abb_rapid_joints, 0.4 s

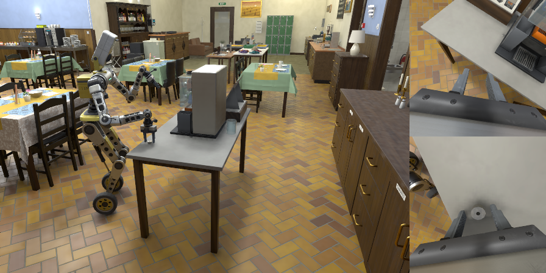R joints 16 37 -9 90 39 -100 -61, 421 -379 23, 0 0 -100, 92 -38 0, 56. L joints 32 21 3 125 24 -115 10, 481 289 286, 64 0 -77, -1 -100 0, 39. Torso joints 407. Base. Camera 601 -2385 856, 11 92 -38, 99 -12 0
T_ROB_R: MoveAbsJ [15.8,37.3,-8.7,89.6,38.8,-100.0,-60.6], vmax, fine, tool0;
T_ROB_R: g_MoveTo 55.7;
T_ROB_L: MoveAbsJ [31.5,20.6,3.5,124.8,23.6,-115.3,9.7], vmax, fine, tool0;
T_ROB_L: g_MoveTo 39.4;
Set_torso [407.0];
Set_base [0.0,0.0,0.0];

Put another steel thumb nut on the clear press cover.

T_ROB_R: MoveAbsJ [15.6,37.1,-8.9,89.1,38.5,-99.2,-60.8], vmax, fine, tool0;
Set_base [0.2,0.0,0.0];
